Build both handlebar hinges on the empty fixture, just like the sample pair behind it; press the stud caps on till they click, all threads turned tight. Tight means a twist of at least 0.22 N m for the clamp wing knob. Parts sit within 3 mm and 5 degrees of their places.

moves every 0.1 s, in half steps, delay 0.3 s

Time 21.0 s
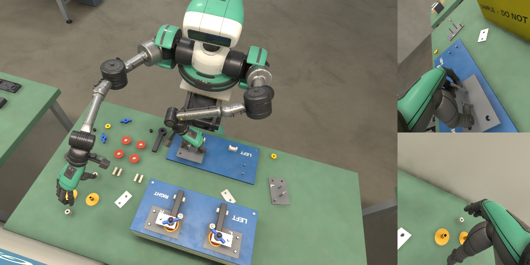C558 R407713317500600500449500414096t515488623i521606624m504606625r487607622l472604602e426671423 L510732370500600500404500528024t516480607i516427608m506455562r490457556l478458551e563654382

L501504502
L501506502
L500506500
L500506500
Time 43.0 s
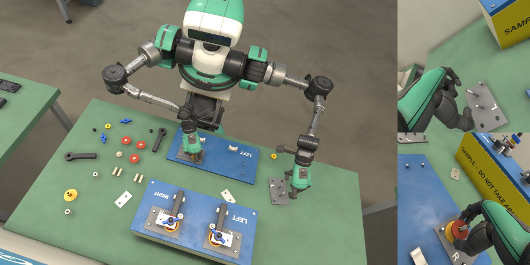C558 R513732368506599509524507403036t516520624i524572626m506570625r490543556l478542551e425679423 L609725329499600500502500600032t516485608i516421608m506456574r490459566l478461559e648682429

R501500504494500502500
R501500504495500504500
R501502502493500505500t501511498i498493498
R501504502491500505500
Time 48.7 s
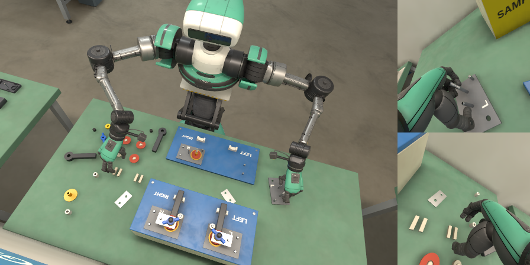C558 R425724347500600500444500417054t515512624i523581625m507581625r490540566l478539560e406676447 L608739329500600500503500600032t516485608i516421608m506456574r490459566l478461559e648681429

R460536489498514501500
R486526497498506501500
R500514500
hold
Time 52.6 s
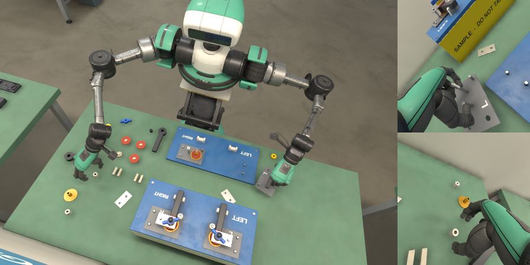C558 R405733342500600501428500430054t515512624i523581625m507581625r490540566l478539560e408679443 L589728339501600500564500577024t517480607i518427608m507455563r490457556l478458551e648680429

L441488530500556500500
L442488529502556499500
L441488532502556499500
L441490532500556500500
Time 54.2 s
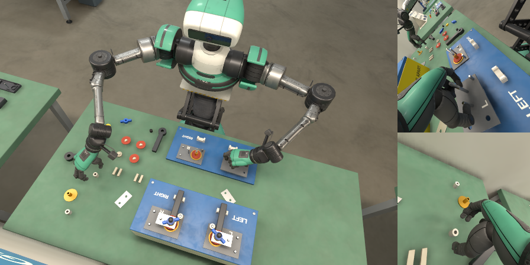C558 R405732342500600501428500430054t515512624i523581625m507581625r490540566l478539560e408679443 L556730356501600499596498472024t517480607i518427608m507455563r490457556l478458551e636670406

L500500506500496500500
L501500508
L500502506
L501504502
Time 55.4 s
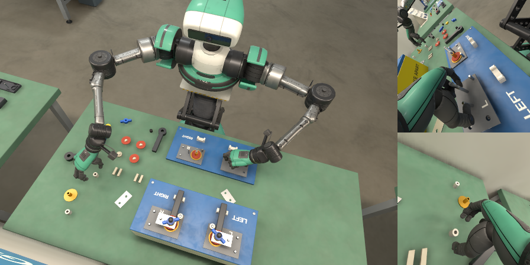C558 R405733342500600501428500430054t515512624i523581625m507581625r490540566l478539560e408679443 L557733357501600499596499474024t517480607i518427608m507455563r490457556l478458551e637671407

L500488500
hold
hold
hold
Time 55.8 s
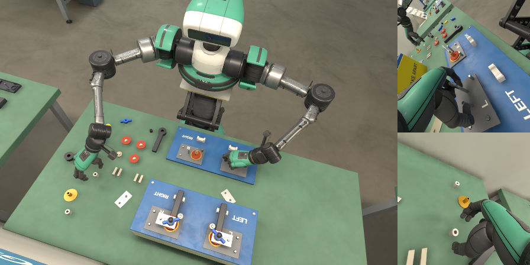C558 R405733341500600501428500430054t515512624i523581625m507581625r490540566l478539560e408679443 L557733357501600499596499473024t517479607i518427608m507455563r490457556l478458551e637671406

Lt502488496
hold
L501500502
L501502502
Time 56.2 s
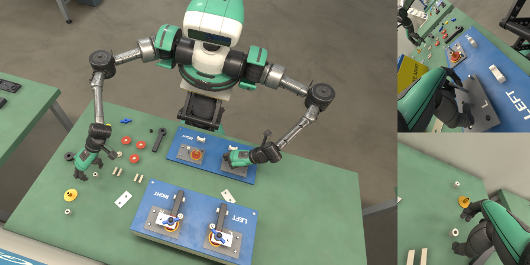C558 R405733342500600501428500430054t515512624i523581625m507581625r490540566l478539560e408679443 L557733357501600499596499473024t517479607i518427608m507455563r490457556l478458551e637671406

L501504502
L500504500
L500506500500498500500
L501504502
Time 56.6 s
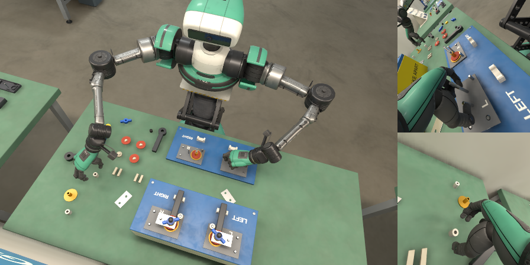C558 R405733342500600501428500430054t515512624i523581625m507581625r490540566l478539560e408679443 L557734358501600499596499473024t517479607i518427608m507455563r490457556l478458551e637671406

L501502502
hold
hold
R501490502t500502500i500499500m500499500 L501496502t502489497i501511496
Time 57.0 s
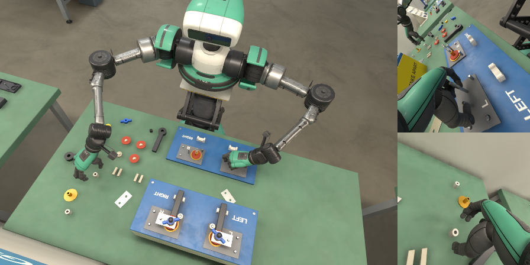C558 R405733342500600501428500430054t515512624i523581625m507581625r490540566l478539560e408679443 L557735357501600499597499474024t517479607i518427608m507455563r490457556l478458551e637672406

R501486502t500501500 Lt501495499i500505499
R500494500t500506500i500497500m500498500r500500499l501500499 L501494502t500501500i500500501
R501508502t500502500m500498500r499500500l501500500 L501488502i500499500
R501510502t500502500i500499500m500499500 L501466502t499502500i500499499
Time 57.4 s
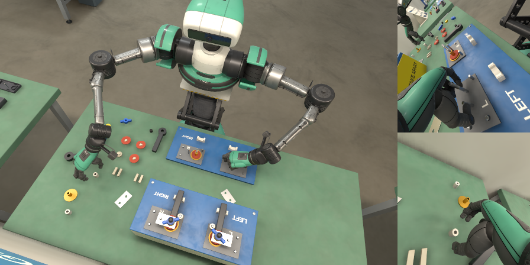C558 R405732342500600501428500430053t515513624i523581625m507581625r490540566l478539560e408679444 L557735357501600499597499474024t517479607i517427608m507455563r490457556l478458551e637672406

Rt500506500i500497500m500497500r500500499l500501499 L504446501500496500500t498502500i500498499
Rt499500500i500500501m500499500r501500500l500501500 L526436497500470500500t499504500i500496499
Rt500504500i500497500m500497500r500500499l500500499 L554438491502442499500t500503501i499496500m500501505r500502504l500502504
Rt500499500i500499500m500499500r500500501l500500501 L576446486501428502500m500502507r500501504l500501503
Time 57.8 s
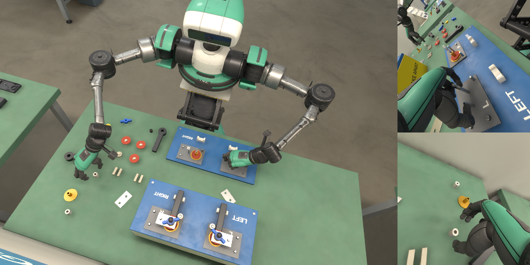C558 R405733342500600501428500430048t515516624i523578625m507579625r490540566l479539560e408679444 L557731358501600499597499474027t517481607i517425608m507455563r490457556l478458551e638671407

L588458483501426502500i499504499m500502508r500502507l501502506
L588464483501426502500i499502500m500500506
L586468484502426499500r500500503l500500503
L586468484502424499500m500499502r500500502l500500502e513538559
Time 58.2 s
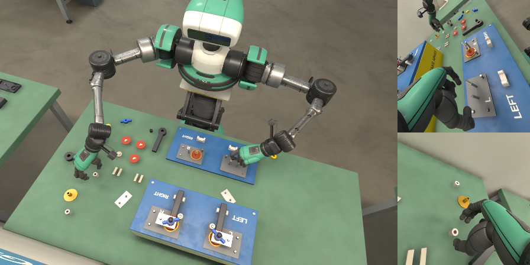C558 R405733342500600501428500430043t515518624i523576625m506576625r490540566l479539559e408679444 L568719355501600500599499515031t516485608i516420608m507457568r490459560l478460554e646677422

L588468483500424500500r500500502e510534552
L589470483500426500500m500500501e503530539
L590472485502426499500r500500501
L588468483499426498500l500500501
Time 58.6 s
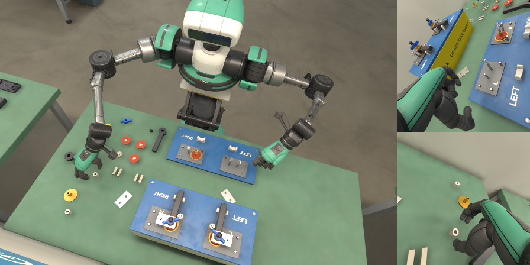C558 R405733342500600501428500430044t515518624i523576625m506576625r490540566l478539560e408679444 L586712351500600500577500564031t516485608i516421608m507456573r490459564l478461558e650684435

L586472484501426497500
L575472484499434498500
L563478486499446498500
L538488493499470498500
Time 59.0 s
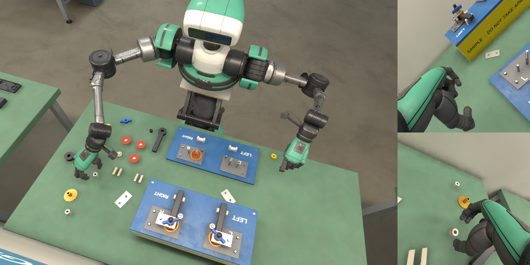C558 R405733342500600501428500430044t515518624i523576625m506576625r490540566l478539560e408679444 L605706348500600500533500594031t516485608i516421608m507456574r490460566l478461560e650687441

hold
L500498500502498499500
hold
hold
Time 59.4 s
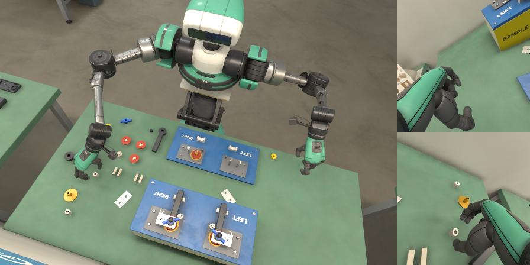C558 R405733342500600501428500430044t515518624i523576625m506576625r490540566l478539560e408679444 L615702345500600500501500600031t516485608i516421608m507456574r490460566l478461560e650686441

R500516500t500502500i500497500m500497500
R501532502t500505500i500495500m500495500
R501538504i500495500 L500500500
R501532504t500504500i500495500m500495500
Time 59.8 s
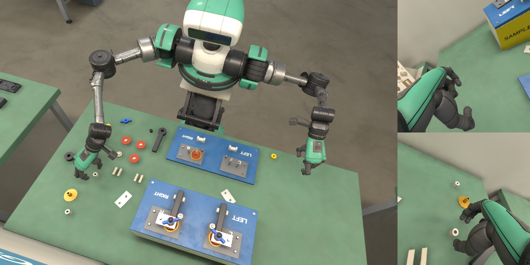C558 R405733342500600500428500430044t515518624i523576625m506576625r490540566l478539560e408679443 L615702345500600500501500600031t516485608i516421608m507456574r490460566l478461560e650686440

R501518502t500504500i500495500m500495500
Rt500504500i500495500m500495500
R500500500t500504500i500495500m500495500
Rt500504500i500495500m500495500
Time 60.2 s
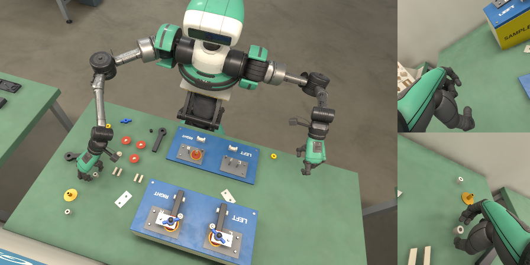C558 R405740342500600501428500430032t515523624i523569625m506570625r490540566l478539560e408681444 L615702345500600500501500600031t516485608i516421608m507456574r490460566l478461560e650686440

Rt500504500i500495500m500495500
Rt500505500i500495500m500495500
Rt500505500i500495500m500495500
Rt500505500i500494500m500495500
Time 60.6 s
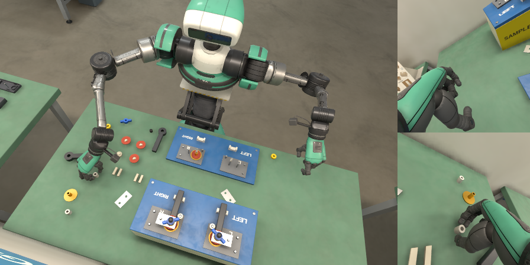C558 R405740342500600501428500430021t515528624i523563625m506563625r490540566l478539560e408681444 L615702345500600500501500600031t516485608i516421608m507456574r490460566l478461560e650686440

Rt499500500i500499500m500495500
Rt500502499i500498499m500499499
Rt501507498i499496499m500499499r500500499l500500499
Rt501511497i499495498m500498498r500500497l501500497
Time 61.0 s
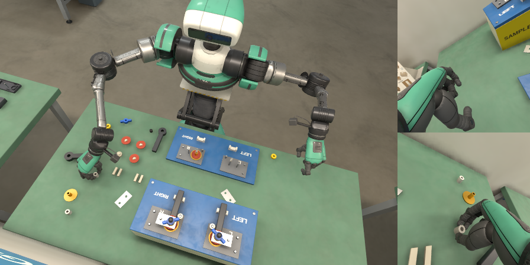C558 R405740342500600501428500430012t515531625i524559626m506558626r490540566l478539560e408681444 L615702345500600500501500600031t516485608i516421608m507456574r490460566l478461560e650686440

Rt501508498m500498499
Rr500500497l501500497
R500498500i499495499r500500497
R500486500r500500497l500500498
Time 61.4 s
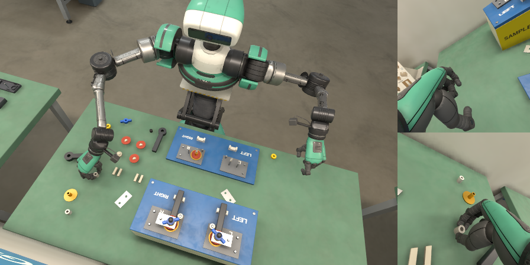C558 R405740342500600501428500430011t515532624i524558626m507557625r490540564l479539558e408681444 L615702345500600500501500600031t516485608i516421608m507456574r490460566l478461560e650686440

R505472502500502500500
R529458509500508500500r500501498l500501498
R557450518500516500500
R588450526500524500500
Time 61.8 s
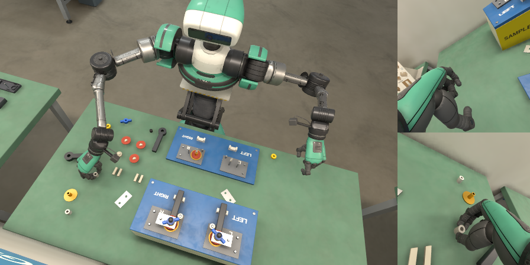C558 R405738342500600500428500430011t515532624i524558626m507557625r490540561l479540555e408680444 L615702345500600500501500600031t516485608i516421608m507456574r490460566l478461560e650686440

R609458531500526500500t501508498i499494498m499497499r499501498l500501499
R618466534500528500500t501509498
R619470536502528499500r500501498l500501498
R619470536502528499500r500501498
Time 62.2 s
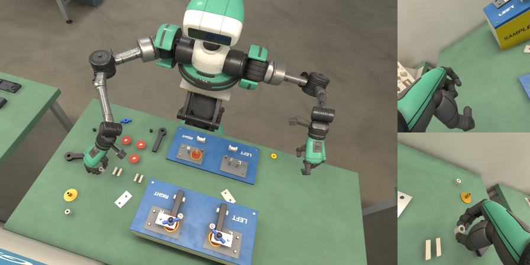C558 R419729346500600500420500440011t515532624i524558626m507557625r490541559l479541554e409677441 L615702345500600500501500600031t516485608i516421608m507456574r490460566l478461560e650686440

R618470534502528499500
R621472535502528499500r500501499l500500499e556462442
R621472535502528499500e568434441
R621470535503528501500e579414448
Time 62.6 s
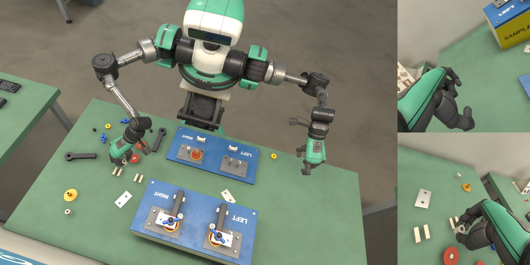C558 R443723353500600500410500457010t515532624i524558626m506557625r490542557l478542552e416675431 L615702345500600500501500600031t516485608i516421608m507456574r490460566l478461560e650686440

R621468535503528501500e592412454
R619470536502528499500e602414463 Le499500498
R619470536502528499500e611418473
R619472536502528499500e618420485
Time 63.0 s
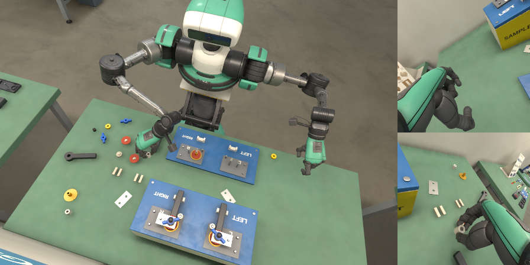C558 R468717360499600500403499476010t515533624i524558626m506557625r490543556l478542551e432660420 L615702345500600501501499600031t516485608i516421608m507456574r490460566l478461560e650687440

R619472536502528499500e623432494
R619480536500528500500e608478487
R617496535499528498500e589534470
R603534531501528497500e573562467
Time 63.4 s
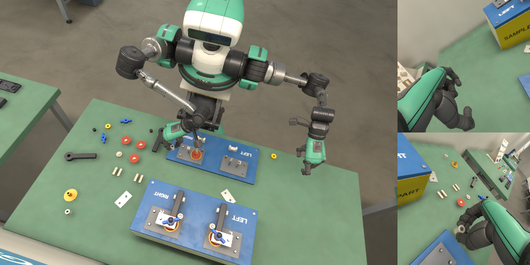C558 R493711367499600501400499496010t515533624i524558626m506557625r490543556l478542551e456644416 L615702345500600500501500600031t516485608i516421608m507456574r490460566l478461560e650686440

R583568523501528497500e566568472
R552584515502524499500e543572478
R524578508499518498500t502509497i499493497e519570481
R506558504499510498500e502552487
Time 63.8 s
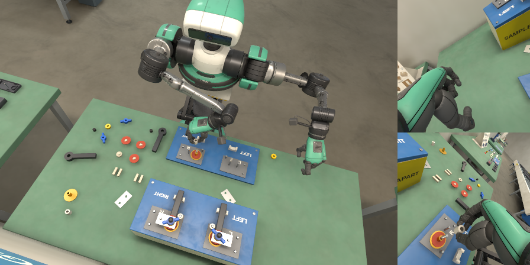C558 R516714373499600501401499516010t515533624i524558626m506557625r490543556l478542551e473653410 L615702345500600500501500600031t516485608i516421608m507456574r490460566l478461560e650687440

R501528502e500526494
R500512500
hold
hold
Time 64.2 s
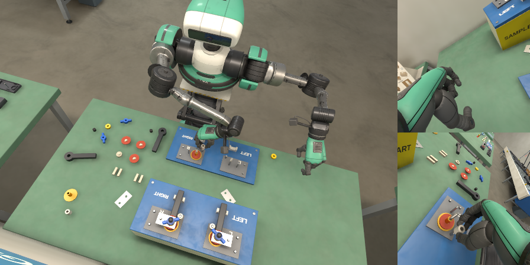C558 R521728375500600501404499528010t515533624i525558626m506556625r490543556l478542551e475664408 L615702345500600500501500600031t516485608i516421608m507456574r490460566l478461560e650687440

hold
hold
hold
R498500501
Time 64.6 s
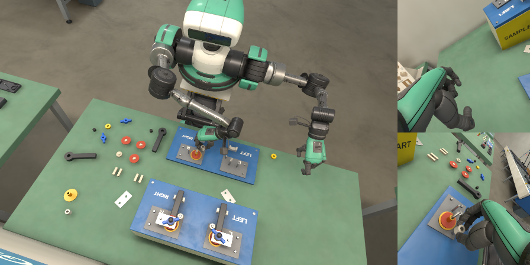C558 R521728374500600501404500527009t515533624i525558625m506556625r490543556l478542551e475665408 L615702345500600500501500600031t516485608i516421608m507456574r490460566l478461560e650687440

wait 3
R501500502501500502500
R504502505500500506500e518494502
R504504505500500506500e518494502
R503504503e509498501
R500506500
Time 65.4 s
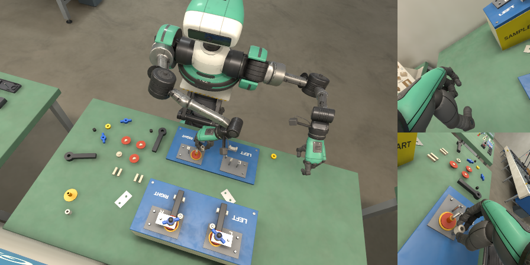C558 R521729375499600502404499527009t515533624i525558625m506556625r490543556l478542551e476664408 L615702345500600500501500600031t516485608i516421608m507456574r490460566l478461560e650687440

R498506501
R498506501
R500506500
R500506500
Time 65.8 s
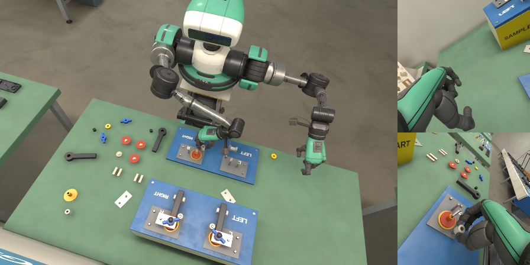C558 R521730375497600502404496527009t515533624i525558625m506556625r490543556l478542551e477664408 L615702345500600500501500600031t516485608i516421608m507456574r490460566l478461560e650687440

R500508500
R500510500e499512498
R500510500
R500508500
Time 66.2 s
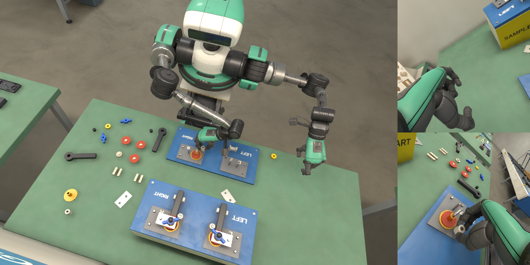C558 R521731375497600502404496527009t515533624i525558625m506556625r490543556l478542551e478665408 L615702345500600500501500600031t516485608i516421608m507456574r490460566l478461560e650687440

R500508500
R501510502e499512498
R499510503e497516497
R498508501
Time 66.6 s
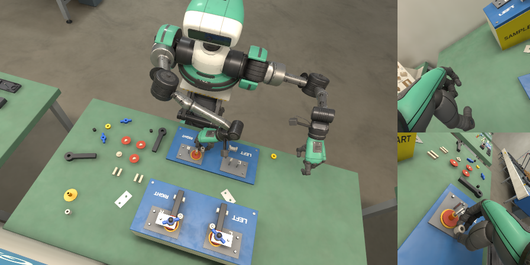C558 R521733375497600502404496527009t515533624i525558625m506556625r490543556l478542551e478667407 L615702345500600500501500600031t516485608i516421608m507456574r490460566l478461560e650687440

R500506500
R500506500
hold
R500498500
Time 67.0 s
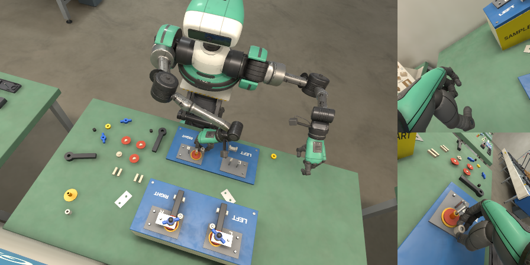C558 R521735375497600502404496527009t515533624i525558625m506556625r490543556l478542551e477669407 L615702345500600501501499600031t516485608i516421608m507456574r490460566l478461560e650687440

hold
R500500500t503509498i498493498m501499500
hold
hold
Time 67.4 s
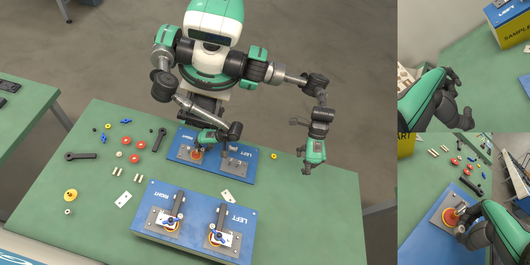C558 R521735375497600501404496527009t515533624i525558625m506556625r490543556l478542551e477669407 L615702345500600500501500600031t516485608i516421608m507456574r490460566l478461560e650687440

hold
hold
hold
R500504500
